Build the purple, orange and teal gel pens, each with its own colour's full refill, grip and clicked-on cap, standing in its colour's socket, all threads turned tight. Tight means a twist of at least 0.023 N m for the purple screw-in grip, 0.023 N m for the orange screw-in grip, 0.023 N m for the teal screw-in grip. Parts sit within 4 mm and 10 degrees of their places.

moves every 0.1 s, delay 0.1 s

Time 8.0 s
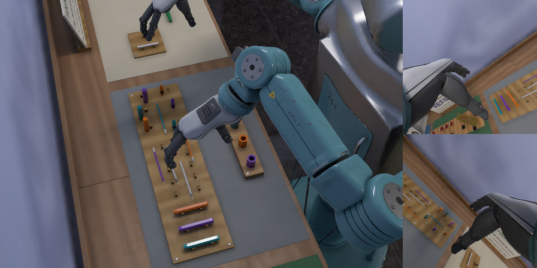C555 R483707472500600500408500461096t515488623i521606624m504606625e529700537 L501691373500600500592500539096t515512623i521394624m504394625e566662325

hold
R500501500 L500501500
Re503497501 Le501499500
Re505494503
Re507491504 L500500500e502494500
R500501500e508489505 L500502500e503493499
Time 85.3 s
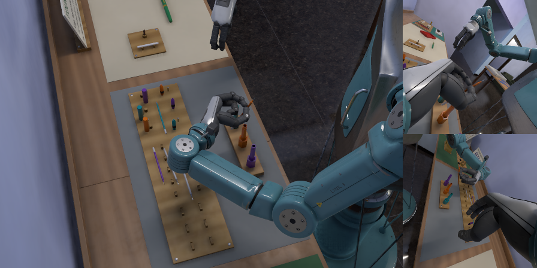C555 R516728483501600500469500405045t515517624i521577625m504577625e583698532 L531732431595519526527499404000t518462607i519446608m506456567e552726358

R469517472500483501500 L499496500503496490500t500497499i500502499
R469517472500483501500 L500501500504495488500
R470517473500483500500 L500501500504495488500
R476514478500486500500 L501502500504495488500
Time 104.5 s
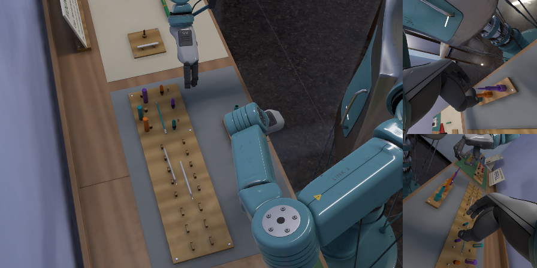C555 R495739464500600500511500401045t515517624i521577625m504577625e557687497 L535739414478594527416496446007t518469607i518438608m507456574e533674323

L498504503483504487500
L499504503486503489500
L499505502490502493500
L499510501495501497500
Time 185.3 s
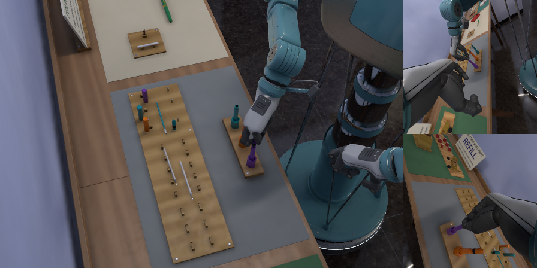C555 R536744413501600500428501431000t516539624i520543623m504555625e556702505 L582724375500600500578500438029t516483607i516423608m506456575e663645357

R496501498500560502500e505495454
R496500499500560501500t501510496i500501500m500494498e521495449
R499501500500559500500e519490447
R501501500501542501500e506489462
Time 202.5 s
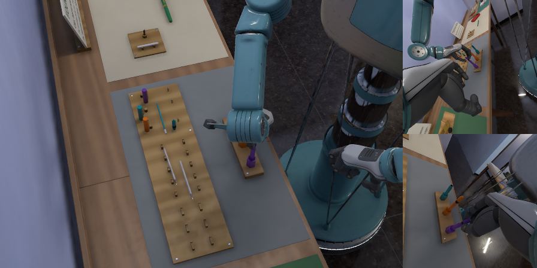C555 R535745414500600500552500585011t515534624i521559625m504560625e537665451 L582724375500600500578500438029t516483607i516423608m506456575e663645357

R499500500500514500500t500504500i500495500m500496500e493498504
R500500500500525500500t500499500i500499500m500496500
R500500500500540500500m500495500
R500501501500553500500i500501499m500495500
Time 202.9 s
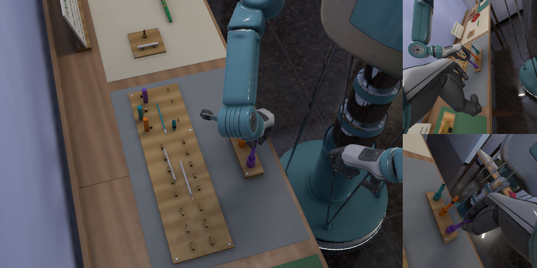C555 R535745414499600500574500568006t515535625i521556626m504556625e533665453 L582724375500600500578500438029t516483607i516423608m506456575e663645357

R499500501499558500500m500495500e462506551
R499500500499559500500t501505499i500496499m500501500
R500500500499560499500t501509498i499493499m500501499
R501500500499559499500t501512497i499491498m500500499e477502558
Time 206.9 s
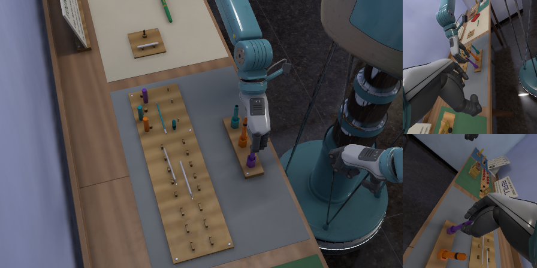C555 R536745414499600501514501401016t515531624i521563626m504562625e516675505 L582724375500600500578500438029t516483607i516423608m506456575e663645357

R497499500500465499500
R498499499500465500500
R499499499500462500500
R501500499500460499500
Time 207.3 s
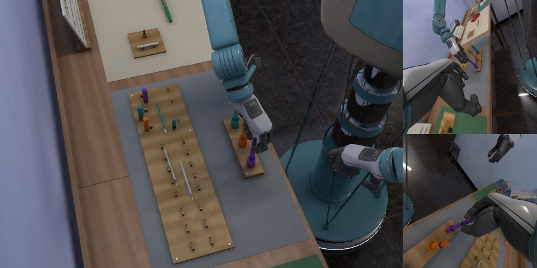C555 R535745414499600501562502421016t515531624i521563626m504562625e510666496 L582724375500600500578500438029t516483607i516423608m506456575e663645357

R501499499500455499500
R501500500500448500500
R500500499500443500500e521497445
R500500499500441500500
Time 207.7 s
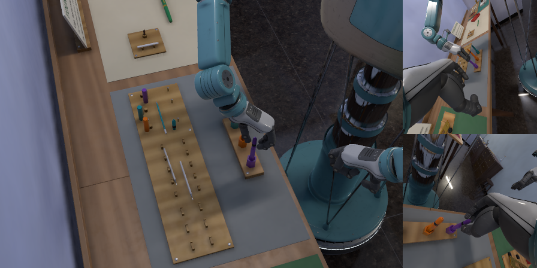C555 R535745414499600500598501479016t515531624i521563626m504562625e515668482 L582724375500600500578500438029t516483607i516423608m506456575e663645357

R500500499501441500500
R500500500501441501500
R500500500500440501500
R499500500500440501500
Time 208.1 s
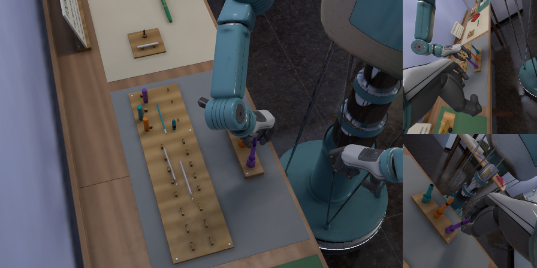C555 R535745414501600500580500561016t515531624i521563626m504562625e528665459 L582724375500600500578500438029t516483607i516423608m506456575e663645357

R499500499501451502500
R499500500501474502500
R499500500500492501500
hold
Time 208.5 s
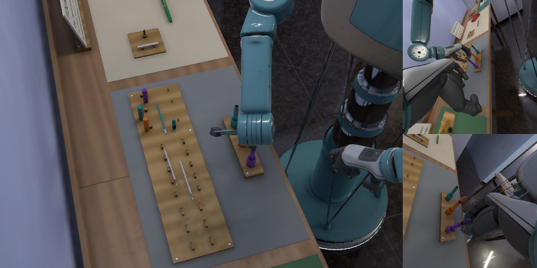C555 R535745414500600501536499593016t515531624i521563626m504562625e538664449 L582724375500600500578500438029t516483607i516423608m506456575e663645357

hold
R500501500
Re500497498
R500501500
hold
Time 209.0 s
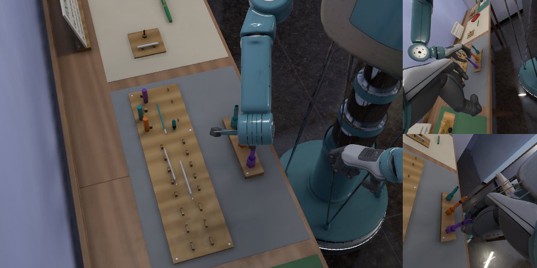C555 R535745414500600500535500594016t515531624i521563626m504562625e538664449 L582724375500600500578500438029t516483607i516423608m506456575e663645357

hold
Rt500505500i500494500m500496500
R501499501500501500500
R501499501500503500500t500505500i500493499m500496500
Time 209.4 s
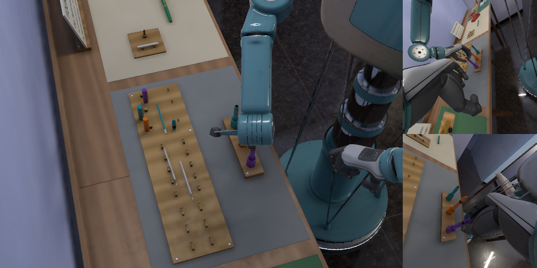C555 R535745414500600500536500593013t515533624i521560626m505560625e538663449 L582724375500600500578500438029t516483607i516423608m506456575e663645357

R500500500500506500500t500505500i500493499m500496500
R499500500500514500500t501500500i500498500m500496501
R500500500500525500500m500496501
R500500500500540500500t501500499m500495500
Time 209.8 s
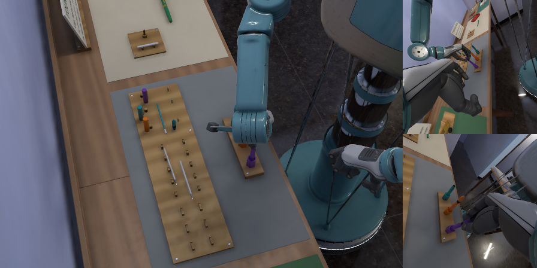C555 R535745414500600500550500587006t515535625i521557626m505556626e537664450 L582724375500600500578500438029t516483607i516423608m506456575e663645357

R500500500500552500500t500505499i500496499m500499499
R499500501500558500500t500509498i500494498m500499498e460505544
R499500501499559500500t501511497i500492497m500499498
R500500500499559499500t502511497
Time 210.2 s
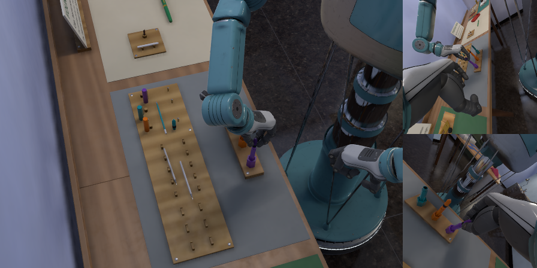C555 R535745414499600501596501529003t515537624i521555626m504554625e526666462 L582724375500600500578500438029t516483607i516423608m506456575e663645357

R501499500499559499500i499492497m500497499e472503558
R501499500499556499500t502510497
R501499501499552500500
R501500500499547500500
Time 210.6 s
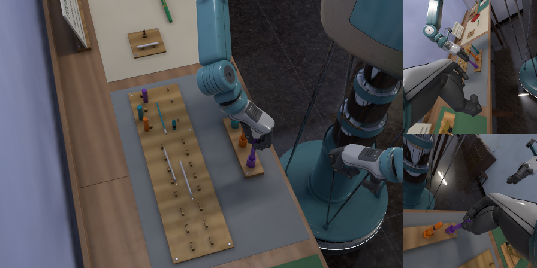C555 R535745414499600501586501448002t515537624i521555625m504554625e513667485 L582724375500600500578500438029t516483607i516423608m506456575e663645357

R501500500499541499500
R502500500500538499500e501506524
R503500500500537499500e512523527
R502500499499539499500e524538529
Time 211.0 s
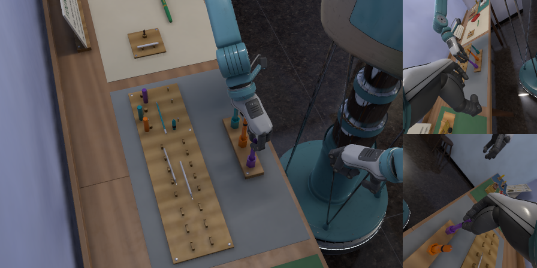C555 R536745414500600501542501409002t515537624i521555625m504553625e511667498 L582724375500600500578500438029t516483607i516423608m506456575e663645357

R499500500499541500500e530540524
R498500500500546501500
R499500499500553501500
R499501499500559501500
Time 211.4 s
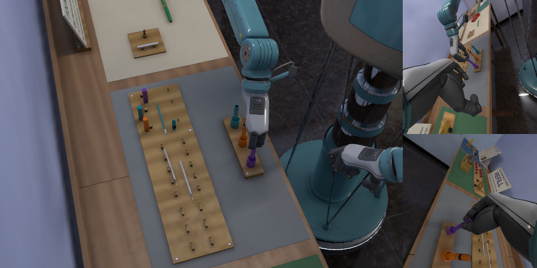C555 R536745414500600500480500402002t515537624i521555625m504553625e522682508 L582724375500600500578500438029t516483607i516423608m506456575e663645357

R499501499500561500500
R499501500500560500500e551528468
R500501500501560501500
R501500500501547501500e532509462
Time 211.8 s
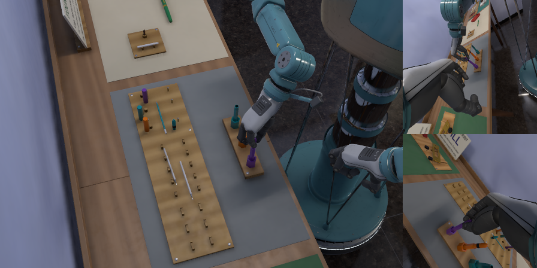C555 R535745414501600499412500452001t514537624i521553625m504554625e543697501 L582724375500600500578500438029t516483607i516423608m506456575e663645357

R502500500501524500500
hold
R500500501501501500500
hold
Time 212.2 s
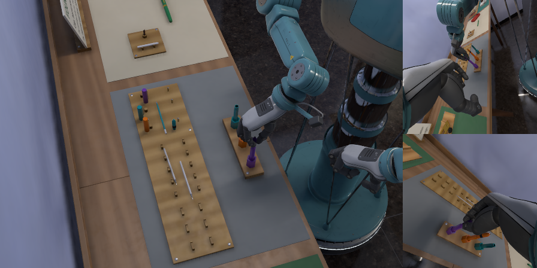C555 R535745414500600499402500483001t513537624i521552625m504555626e551699492 L582724375500600500578500438029t516483607i516423608m506456575e663645357

hold
hold
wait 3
R500500500500499500500t502505498i500498499m500498499
R500500500500497500500t500499500i500501500m500499500
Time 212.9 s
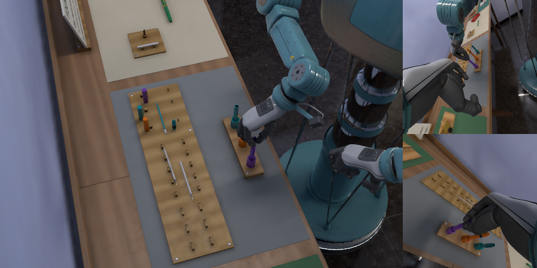C555 R535745414500600500402500483001t513537624i521552625m504555626e551699491 L582724375500600500578500438029t516483607i516423608m506456575e663645357

R500500500500492500500m500501500
R500500500500485500500t500499500i500502500m500502500
R500500500500473500500t500498500i500502500m500503500
R500499500500463500500t500497500i500503500m500503500
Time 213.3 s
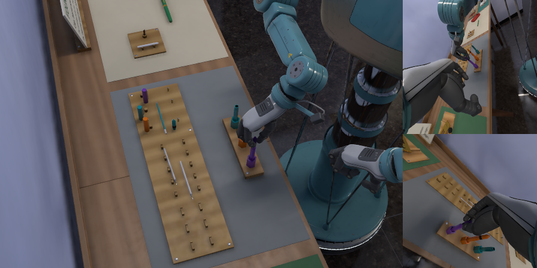C555 R535745414500600500404500471005t513535624i521554625m504556626e549699494 L582724375500600500578500438029t516483607i516423608m506456575e663645357

R500499501500455500500t501495500i500507500m500506500e461482528
R500500500500451500500t502497500
R500500500500450499500m500503500
R500499500500450499500
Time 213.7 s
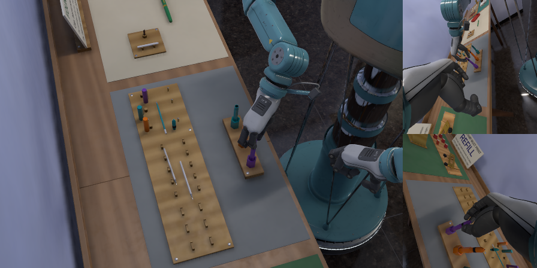C555 R535745414499600501440500420014t514531624i521560625m504562626e534692505 L582724375500600500578500438029t516483607i516423608m506456575e663645357

R500499501500449499500
R500500501500450499500
R498500500500455499500i500501500
R498499499500459499500
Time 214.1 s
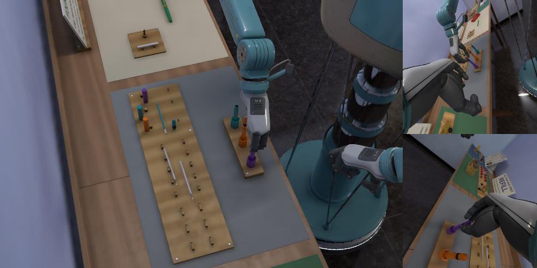C555 R536745414499600501509501400016t515531624i521562625m504563626e518678506 L582724375500600500578500438029t516483607i516423608m506456575e663645357

R498499499500461499500e486477475
R499499499500461499500
R499499499499462499500
R501499499499474499500
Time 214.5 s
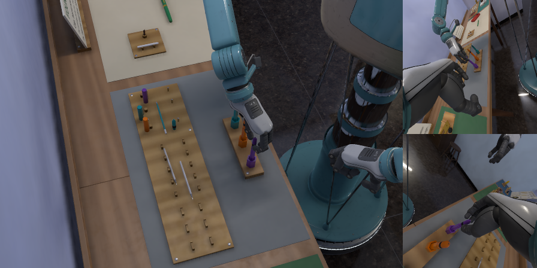C555 R535745414499600501562501422016t515531624i521563625m504563626e512669496 L582724375500600500578500438029t516483607i516423608m506456575e663645357

R501498499499489499500
hold
hold
R500501500501501501500t500502500i500499500m500497499
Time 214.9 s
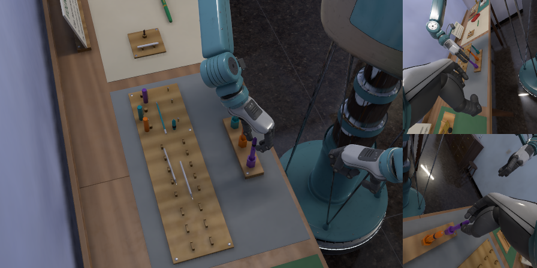C555 R535744414501600499579499439016t515531624i521563625m504563626e513669492 L582724375500600500578500438029t516483607i516423608m506456575e663645357

R500502500t500505500i500497500m500494499
R500501500501502501500m500494500
R500501501500506500500t500505500i500496500
R499500500500515500500t500504500i500496500m500495500
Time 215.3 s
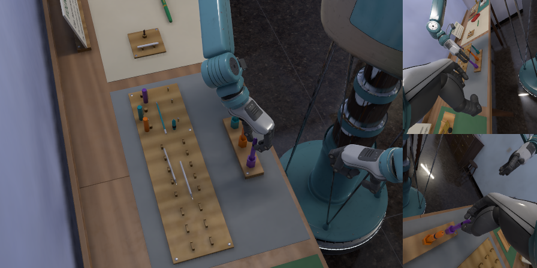C555 R535745414499600501578501437009t515535624i521560625m504558625e513669492 L582724375500600500578500438029t516483607i516423608m506456575e663645357

R499501501500524500500t500504500m500495500
R501500500500532500500t500499500i500501500m500495500e500505522
R501500501500537500500t501505498i499497499m500500499e506513524
R501500500500540500500t502511496i499494498m500499498
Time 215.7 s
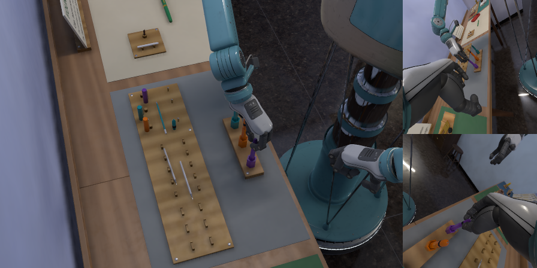C555 R535745414499600501554501416004t514537625i521558625m504553626e513670498 L582724375500600500578500438029t516483607i516423608m506456575e663645357

R500500499499542500500t502516494i499490496m500498497
R500500498499544501500t502514495m500496498
R500500498500548501500
R499499498500554501500t505513496
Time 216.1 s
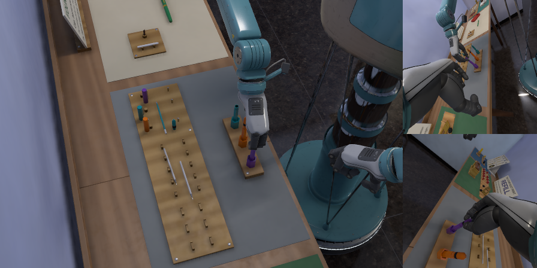C555 R536745414500600501497501400000t512539623i521556624m504553624e520679507 L582724375500600500578500438029t516483607i516423608m506456575e663645357

R498499499499557501500t505514496
R499500499499557501500
R499500499500557501500e547525467
R499500500501556501500
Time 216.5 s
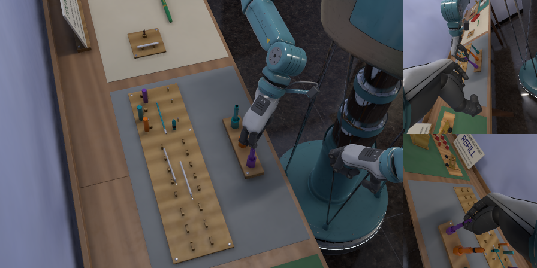C555 R535745414500600500427500432000t511540623i521556624m503553625e538694503 L582724375500600500578500438029t516483607i516423608m506456575e663645357

R500500500501540501500
R501501500501518501500
hold
hold
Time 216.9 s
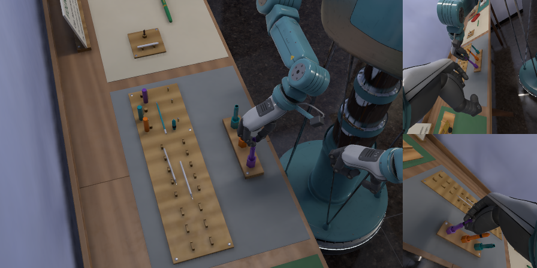C555 R535745414500600500402500482000t508540623i521553623m503555625e551699491 L582724375500600500578500438029t516483607i516423608m506456575e663645357

Rt507511496i500496499m501495498
Rt503505499i500498500m501498499
Rt500499500i500501500m500501500
hold
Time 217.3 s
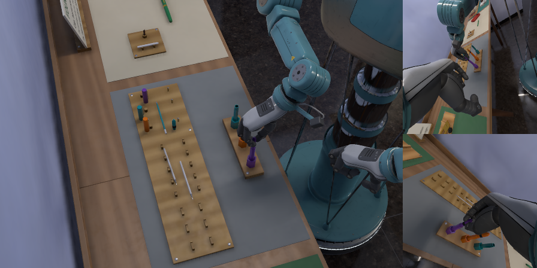C555 R535745414499600501402499482000t508540623i522553624m504555625e551699491 L582724375500600500578500438029t516483607i516423608m506456575e663645357

Rt501498500i500503500m499502500
R500500500t501498500i500504500m500502500
Rt501496500i500505501m500503500
Rt505488500i500514501m500511499
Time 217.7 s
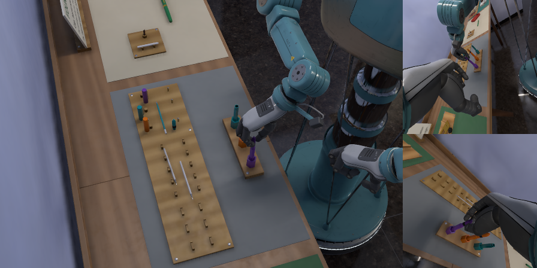C555 R535745414499600501402499482005t508537623i521556623m503558625e551699491 L582724375500600500578500438029t516483607i516423608m506456575e663645357

R500500500t506484501i500519502m501515500
Rt505487501i500515501
Rt503493501i500507501
Ri499500500
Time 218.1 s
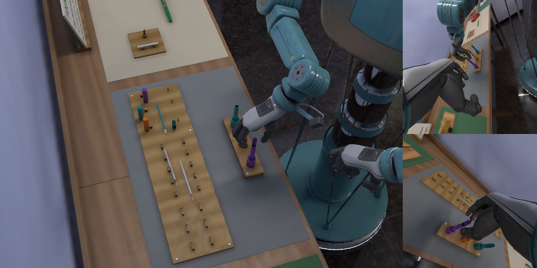C555 R535745414499600501402500482035t513522624i521574625m504572625e551699491 L582724375500600500578500438029t516483607i516423608m506456575e663645357

Rt501499500i500499500
hold
Rt501500500
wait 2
R500494500500494500500
R500485500500484500500
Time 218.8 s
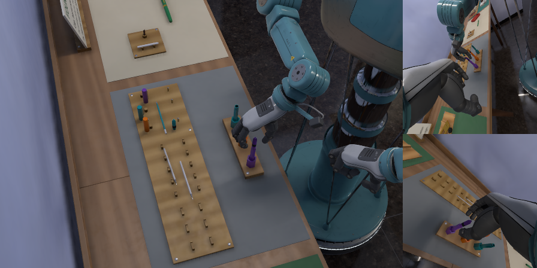C555 R535745414499600501402500481037t515521625i521573625m504573625e551699491 L582724375500600500578500438029t516483607i516423608m506456575e663645357

R499478500500476500500
R499475500500472500500e471489518
R495478502500473500500e469487519
R487485505500477499500e471486521
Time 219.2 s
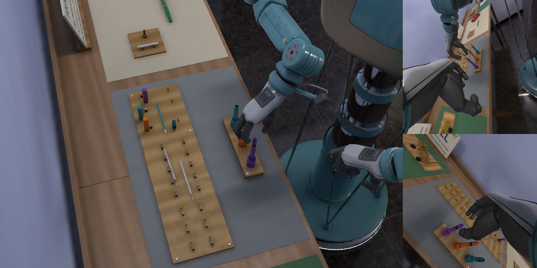C555 R535735414499600500414499448037t515521625i521573625m504573625e543696497 L582724375500600500578500438029t516483607i516423608m506456575e663645357

R473496511500483499500e473484526
R458507518500488500500e473481531
R448514522500491500500e474478533
R445516523500492499500
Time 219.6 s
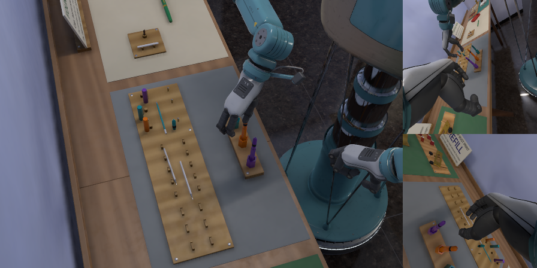C555 R521735419499600501429500430037t515521625i521573625m504573625e531689508 L582724375500600500578500438029t516483607i516423608m506456575e663645357

R445515523500492499500
R446515523500492500500
R446515523499492500500
R445515523499492500500
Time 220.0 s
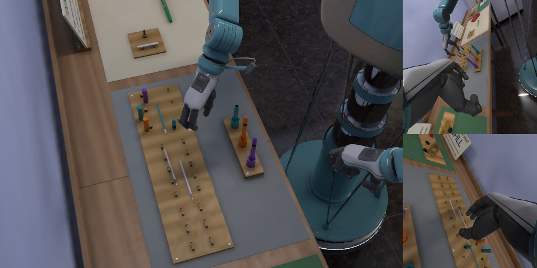C555 R498742429500600501438501421037t515521625i521573625m504573625e522680519 L582724375500600500578500438029t516483607i516423608m506456575e663645357

R445515523500492500500
R446515522500492500500
R450516521500492500500
R455516518500493500500
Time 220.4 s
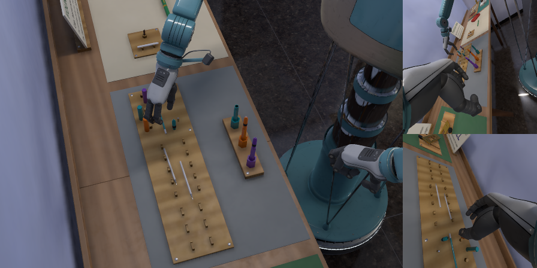C555 R475749439500600501448501415037t515521625i521573625m504573625e516672520 L582724375500600500578500438029t516483607i516423608m506456575e663645357

R469517513500496500500
R485518506499498500500
R495514503500499501500
R499507501
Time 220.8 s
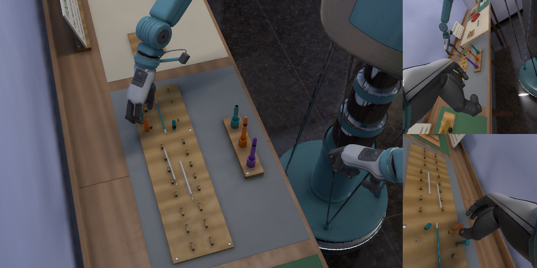C555 R464756444501600500453500412037t515521625i521573625m504573625e514672513 L582724375500600500578500438029t516483607i516423608m506456575e663645357

hold
hold
R501506500t500502500m500498500
R501513500t500506500i500496500m500495500
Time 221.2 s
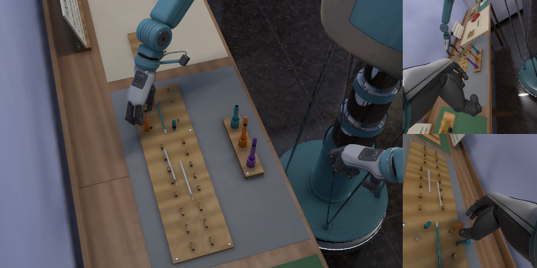C555 R464757444500600500453500412037t515521625i521573625m504573625e515673512 L582724375500600500578500438029t516483607i516423608m506456575e663645357

R501516499500500499500m500495500
R501514499t500505500i500496500m500495500
R500511500t500505500i500496500m500495500
R500508500t500505500i500496500m500495500
